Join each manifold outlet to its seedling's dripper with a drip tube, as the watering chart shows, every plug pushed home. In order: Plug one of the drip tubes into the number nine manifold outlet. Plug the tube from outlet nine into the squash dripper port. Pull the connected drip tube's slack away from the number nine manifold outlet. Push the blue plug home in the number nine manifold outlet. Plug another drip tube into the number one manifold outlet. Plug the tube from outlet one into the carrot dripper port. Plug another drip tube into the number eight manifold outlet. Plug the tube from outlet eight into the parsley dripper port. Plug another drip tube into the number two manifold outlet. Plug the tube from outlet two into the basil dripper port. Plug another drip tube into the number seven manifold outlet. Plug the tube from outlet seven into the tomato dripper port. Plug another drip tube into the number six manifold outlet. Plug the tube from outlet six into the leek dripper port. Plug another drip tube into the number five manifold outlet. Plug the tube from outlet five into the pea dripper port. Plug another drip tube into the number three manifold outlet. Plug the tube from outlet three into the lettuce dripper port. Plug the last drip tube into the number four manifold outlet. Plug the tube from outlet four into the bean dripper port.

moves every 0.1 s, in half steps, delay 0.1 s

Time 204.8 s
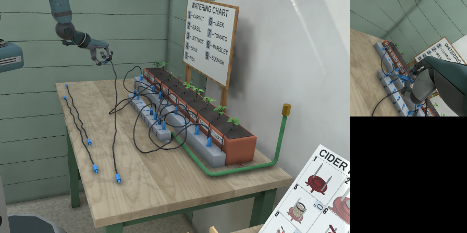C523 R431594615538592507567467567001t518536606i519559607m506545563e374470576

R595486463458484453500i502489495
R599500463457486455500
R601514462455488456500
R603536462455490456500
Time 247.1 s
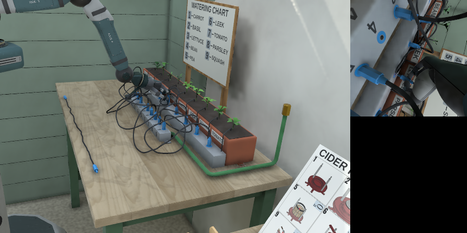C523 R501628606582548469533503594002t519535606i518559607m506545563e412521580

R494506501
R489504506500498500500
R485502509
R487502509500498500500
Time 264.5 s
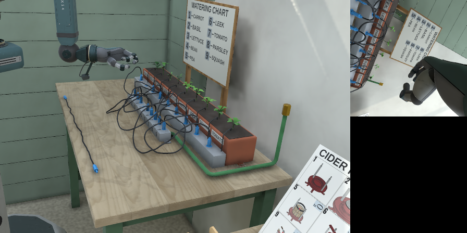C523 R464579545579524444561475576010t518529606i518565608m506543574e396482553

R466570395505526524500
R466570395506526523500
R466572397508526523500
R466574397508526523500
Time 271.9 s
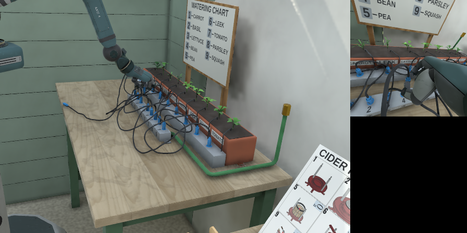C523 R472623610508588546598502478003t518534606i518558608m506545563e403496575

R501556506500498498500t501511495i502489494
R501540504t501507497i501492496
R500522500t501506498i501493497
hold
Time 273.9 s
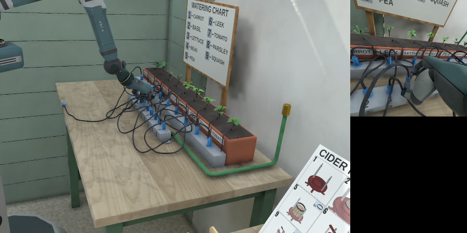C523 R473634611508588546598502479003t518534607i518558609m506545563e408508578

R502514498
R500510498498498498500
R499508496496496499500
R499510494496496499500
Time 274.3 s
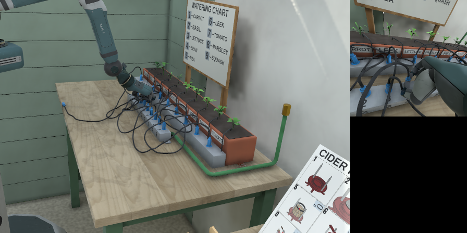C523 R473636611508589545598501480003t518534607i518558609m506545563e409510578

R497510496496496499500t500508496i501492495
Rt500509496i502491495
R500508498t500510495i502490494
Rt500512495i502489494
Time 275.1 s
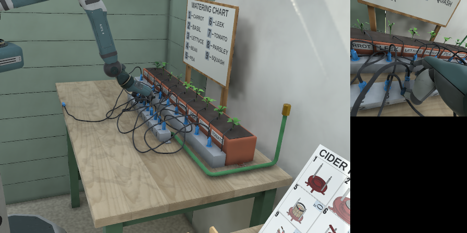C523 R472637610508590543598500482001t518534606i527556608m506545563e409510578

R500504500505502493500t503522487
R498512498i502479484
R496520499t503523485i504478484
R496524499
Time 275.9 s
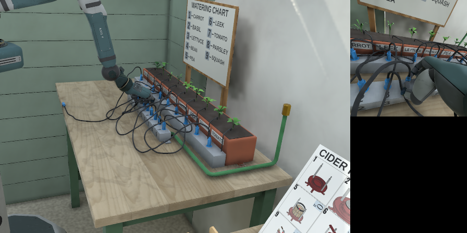C523 R472639610512588545598496482002t518534606i518558609m506545563e410513578

R492524502
hold
hold
R496514501t502523486i505478485
R500504500t501516491i503485490m500499503
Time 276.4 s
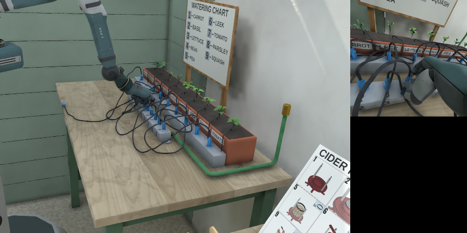C523 R472639610512588545598496482002t518534606i518558609m506545563e410513578

R500502500t500504497i501498496m500498507
R500500500t499496501i499506499m500500508
R499484496t499495501i499507499m500501508
R498464490502502500500t499494502i499508500m500501508
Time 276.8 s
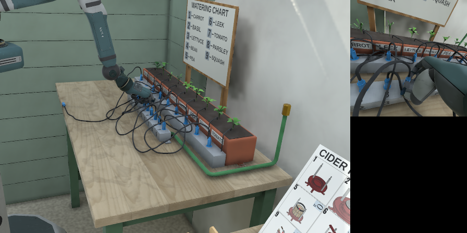C523 R472638609511589545598497482005t518532607i518560607m506544570e410512578

R497440486502504500500t499496499i499503500m500501505
R495422487t500499499m500499502
R498400490t500501499i500499500
R495384493m500499499
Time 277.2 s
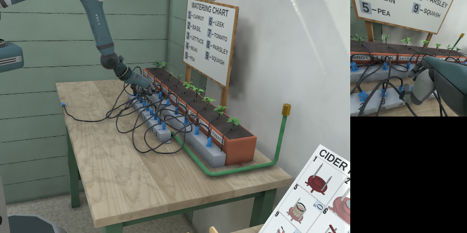C523 R472624606512588545598497479012t517528607i517565608m507544575e406501575

R479380496
R455390500500498502500
R418434506501494504500
R385480508501492504500
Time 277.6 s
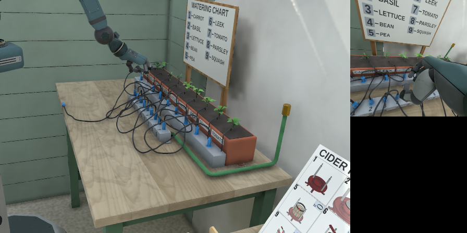C523 R465599606512588545598497480010t517529607i518565608m507544575e391481570

R374510510501490504500
R370526513501488504500
R373534518503486504500
R379538529503484504500
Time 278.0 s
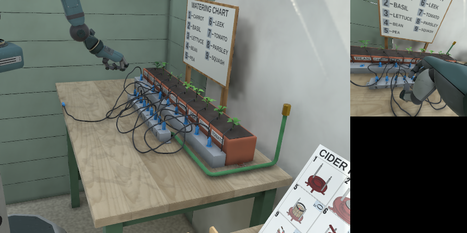C523 R435602608506588547599499489010t517529607i518565608m507544575e381473573

R392548553501478506500
R404558575501474506500
R408568575501474504500
R406578561503474504500
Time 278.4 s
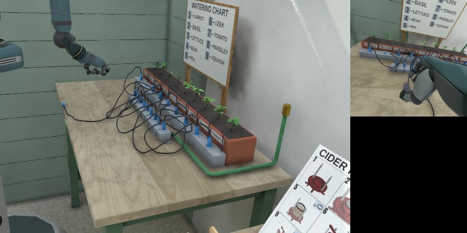C523 R416611618496588548600502504010t517529607i518565608m507544575e381477582

R405590535501478504500
R410598509500484502500
R419596483502488502500
R430588467
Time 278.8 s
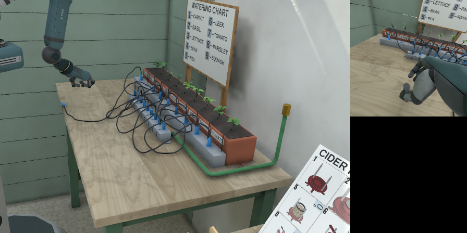C523 R397630623488588547598503518010t517529607i518565608m507544575e387495600

R442570462500496500500
R452554464
R464538472500498500500
R476526480
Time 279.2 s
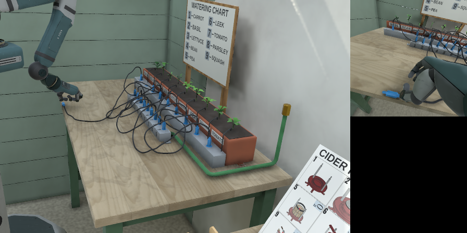C523 R385643615487588547598503521010t517529607i518565608m507544575e392518610

R488514490
hold
hold
R490504510500496500500
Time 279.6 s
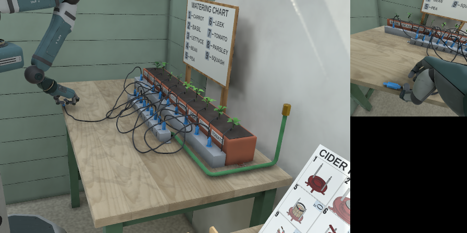C523 R383645613487587547598503521010t517529607i518565608m507544575e392524611

R477506521500490500500
R472512526500486500500
R472518526500486500500
R481520518500490500500
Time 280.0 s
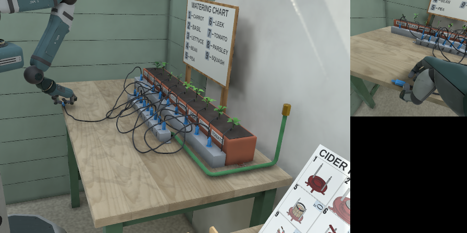C523 R378647617483587545596503529010t517529607i518565608m507544575e389525615

R494520509
R510514508500502500500
R522506510500504500500
R526502509500506500500
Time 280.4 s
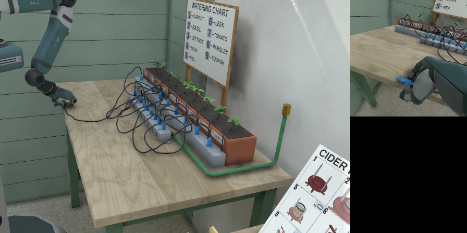C523 R378650620482587545595503531010t517529607i518565608m507544575e386528617

R526502507500506500500
R513508504
R500514500500500500500
hold
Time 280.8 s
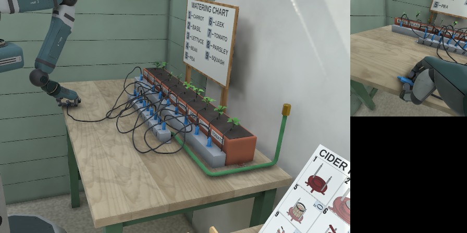C523 R382651621483587546596503528010t517529607i518565607m507544575e388527616

R498508498
Rt500502499i500498500m500500499
R498508498t500504498i500496499m500500497
Rt501507497i501494498
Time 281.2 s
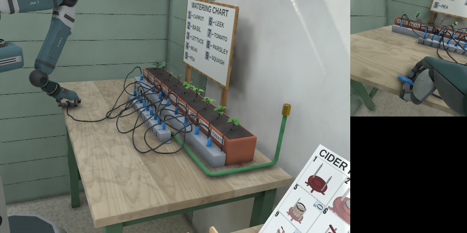C523 R382651621484587546596503528009t518530606i518564606m507544574e388527616

Rt501507497i501493498m500500497
Rm500500497
Rt500505499i500496500m500500497
Ri500495499m500500497
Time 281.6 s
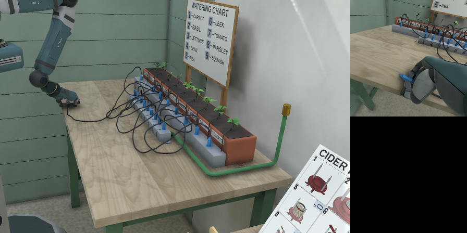C523 R382651621484587546596503528002t518535604i519560605m507544570e388527616

Rt500505499i501495499m500500497
Rt501506498i501494499m500500497
Rm500500497
Ri501493498m500500497
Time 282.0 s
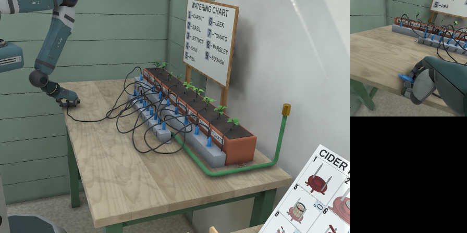C523 R382651621484587546596503528001t518535605i519560606m507544566e388527616

Rt501507498
hold
Rm500501498
hold
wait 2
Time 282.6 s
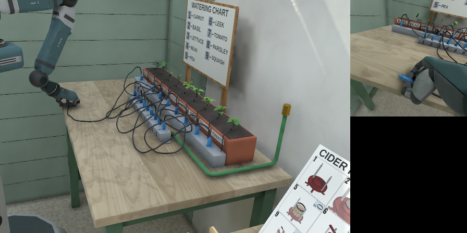C523 R382651621484587546596503528001t518536605i519559606m507545563e388527616

R498496498t501509495i502490496
R499482496t501510495
R504460497500500498500t501509496
R508444498497498496500t500505498i500494497
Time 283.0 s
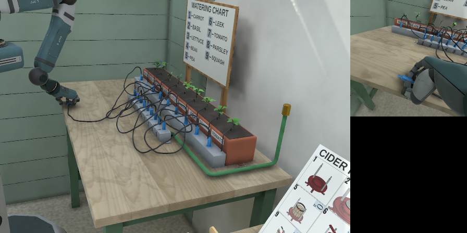C523 R382648621484588546596503528001t518536605i519559607m507545562e388525615

R524436520496492491500t501504499i500495498
R541430545493484485500
R551420555490476478500
R553408553486472472500
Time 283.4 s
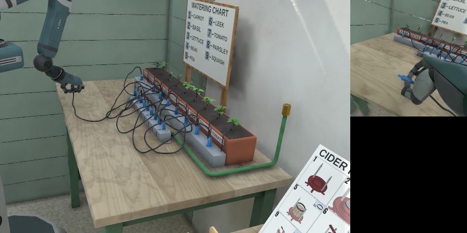C523 R389633626488591541593496536002t518535606i519559607m507545562e385507610

R551400545483468467500
R548398540483464463500
R543402531480464459500
R539408521480464457500
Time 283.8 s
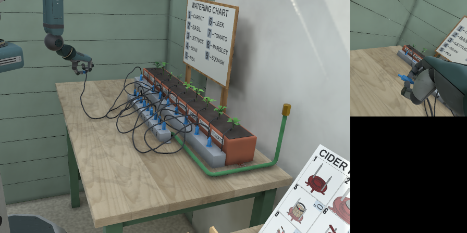C523 R400611635504596527578480559002t518535606i519559607m507545562e375483597

R539422515480466457500
R544436516477466455500i501495497
R559452533477468455500t501507497i501493496
R577464550477470455500t501508496
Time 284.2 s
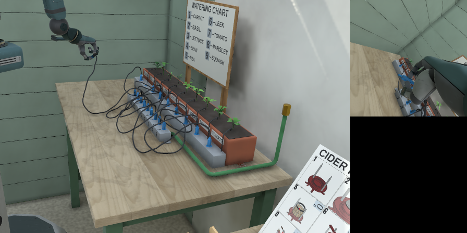C523 R413594640534593515547470583002t518535606i519559607m507545562e366470585

R591476560475472456500t501509495i501491495
R598484563475472454500t501510495
R600494564475474454500t501511495i502489494
R600504564475476456500
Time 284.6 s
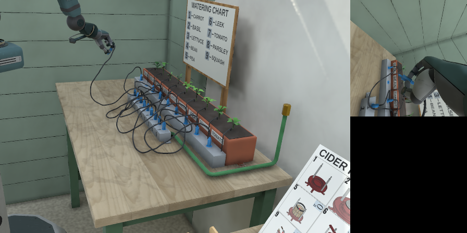C523 R432589651558581508522475594001t518536606i518559607m507545562e369473588

R600516562476478458500
R600524562476480458500
R595536561476480460500
R591550560478482461500
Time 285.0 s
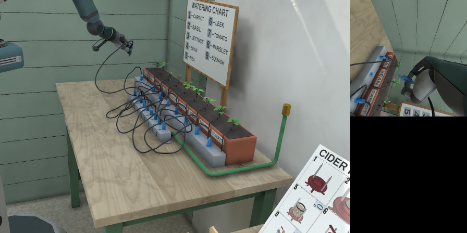C523 R455591665579561506500490600001t518536606i518559607m507545562e379485596

R579574550481486467500
R560594539487490474500
R535606526493494485500
R515608513
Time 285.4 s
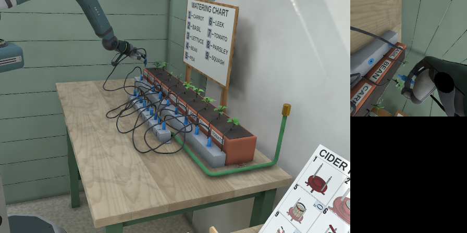C523 R471607675590543507491505599001t518536606i518559607m507545562e390506605

R505594505
R503578504
R501558504
R498540502t501510495i502491495
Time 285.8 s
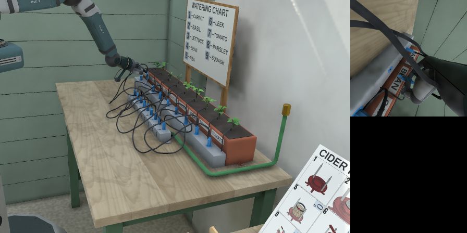C523 R473625676590542507491505599001t518536606i518559607m507545562e394524609

R498522500t501509496i502492496
R498508500t501505498i501495498
hold
hold
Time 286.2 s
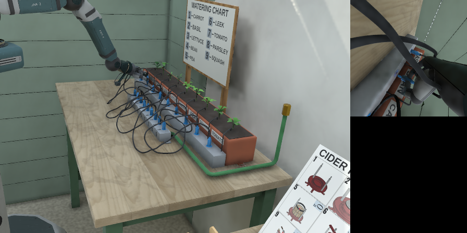C523 R473628676590542507490505599001t518536606i519559608m507545562e395529610

hold
hold
R496506501
R494510503
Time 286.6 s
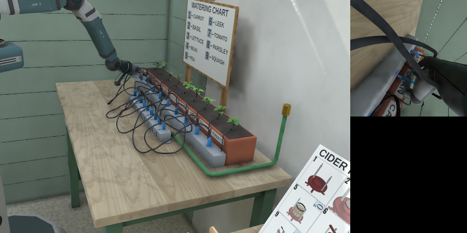C523 R473628676590542507490505599001t518535606i519559608m507545562e395529610

R496514503
R500512500
R500510500
R500510500502500500500
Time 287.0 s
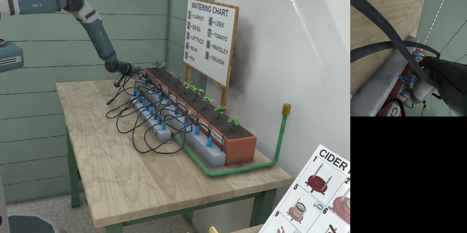C523 R472631677590543507490505599001t518535606i519559608m507545562e395530610

R502510500504502501500
R502510498
Rt501507497i501493497
R500508500500500500500t501508496i501492496
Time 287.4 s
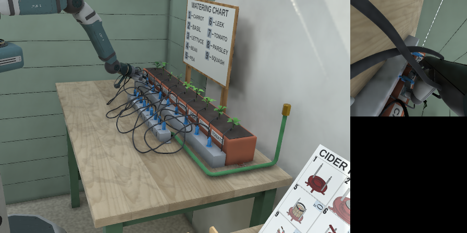C523 R472631677590543507491502600001t517535606i519559608m507545562e395532610

Rt501509495i501491495
Rt502510495i502490495
Rt503514493i503487492m500500501
R502506498502502502500t504520489i504481488
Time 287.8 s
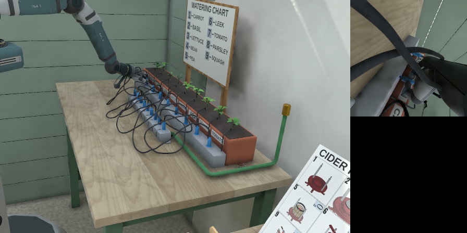C523 R472631677590543507491502600001t516536605i518559607m507545562e395532610

R502508498504502501500t504521488i504481487
R502512498
R502518498t504520487i504480486
R501522496m500500499
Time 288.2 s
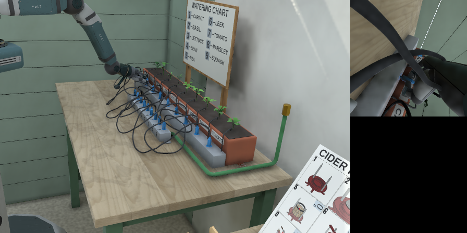C523 R473632677590543507492500600000t516537605i519559608m507545563e395533610

R499524494
R499528494
R499532494498500502500
hold
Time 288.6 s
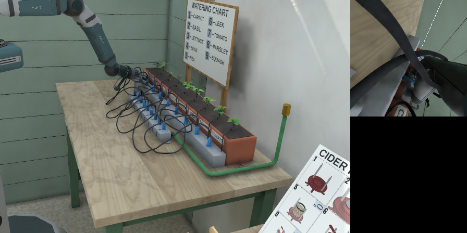C523 R473634676590543507492499600000t516537605i519559607m507545562e395535610

hold
R500512498t504515491i503484491
R500504500t501505497i501494497
R500502500t500499500i500501500
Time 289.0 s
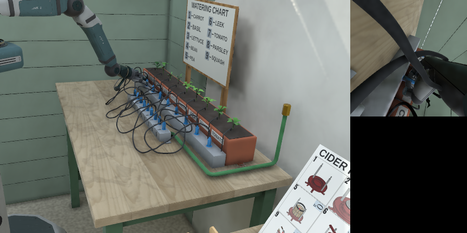C523 R473634676590543507492499600000t516537605i518559607m507545562e395535610

R500500498t500497501i500503500
R493488497496500503500t500496501i500505500
R483470497495498505500i500503500
R475450499488498512500t500498500m500500501
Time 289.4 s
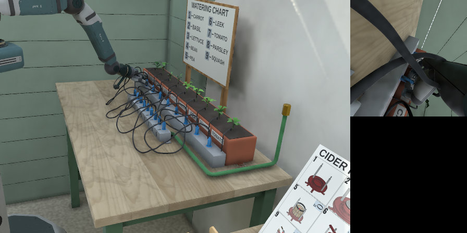C523 R471632676589545507492501600006t516533606i518563607m507545562e395532610

R473438499481498520500t501498499m500499505
R480436502473500532500t501498500i499501500m500499508
R488438502469504543500t501497500m500499509
R496440503479516549500t501498501
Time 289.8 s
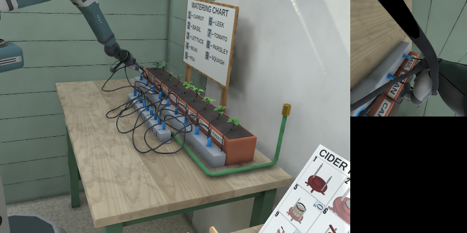C523 R466618676577564497490517598008t517530606i518564608m507543570e390511608

R501444504493528548500m500500504
R503450504506538544500t501499500
R503458504515544538500
R504464501522548532500m499500501
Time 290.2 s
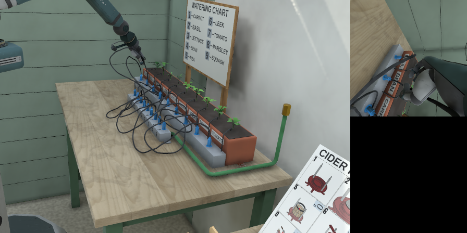C523 R465609676553583484506515599010t518529606i518565608m507543573e389507606

R504468499526548528500
R504470499527548525500t499500500
R506470499529548525500
R506472497529548525500
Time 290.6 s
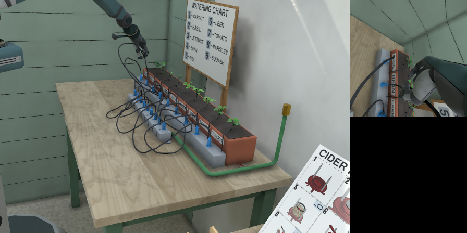C523 R465601676528595487540501592010t518529606i518565608m506543574e389503604

R504472497529546523500
R504474497527540521500
R503480495522536518500
R504486497519528515500
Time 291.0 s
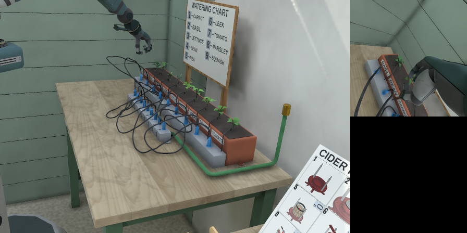C523 R465595676510600501568493573010t517529606i518565608m506543574e389499601

R502490498514520510500
R500496498507510505500
R500500500502504502500
hold
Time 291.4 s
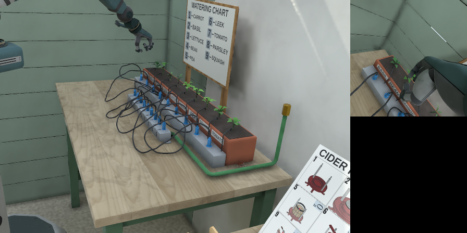C523 R465593676504600509577491563010t517529606i518565608m506543574e388497600

hold
hold
hold
hold
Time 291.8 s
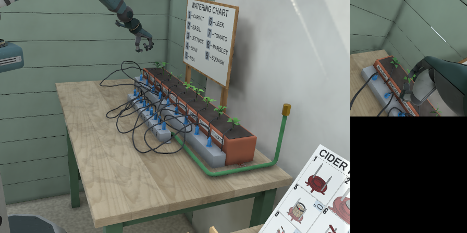C523 R466593676504600509577491563010t517529606i518565608m506543574e389497600

hold
hold
hold
hold
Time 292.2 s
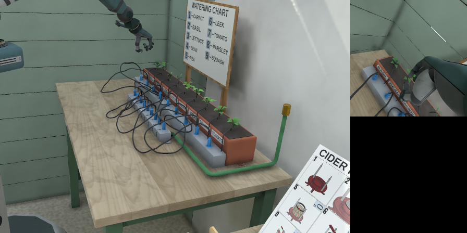C523 R466593676504600509577491563010t517529606i518565608m506543574e389497600

hold
hold
hold
hold
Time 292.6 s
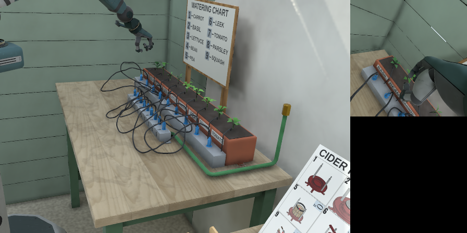C523 R466593676504600509577491563010t517529606i518565608m506543574e389497600

hold
R493500483502504502500
R483500465503508504500
R471498446505512505500
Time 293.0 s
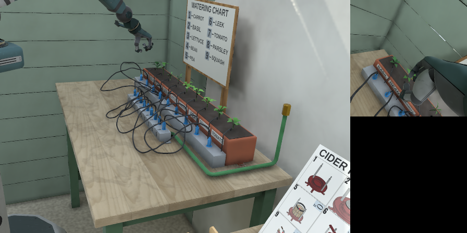C523 R464593674503599510578491561010t517529606i518565608m506543574e388496599

R465498433507516505500
R457496415509520506500
R448496400512524508500
R445496392514526510500
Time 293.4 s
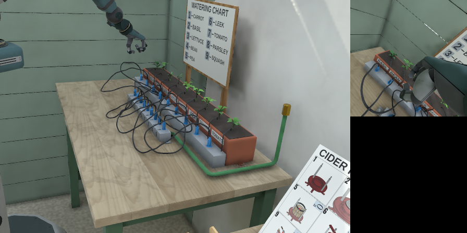C523 R456592658501599516586491550010t517529606i518565608m506543574e384485592

R444496391512528510500
R444498389512528510500
R442498389514530510500
R442502389514530510500
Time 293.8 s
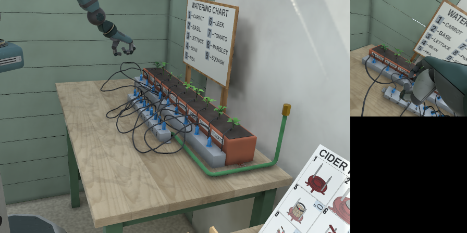C523 R443591635500596527595492530010t517529606i518565608m506543574e376473581

R444506389514532510500
R450514387514534510500
R459528392514536508500
R486558407514536508500
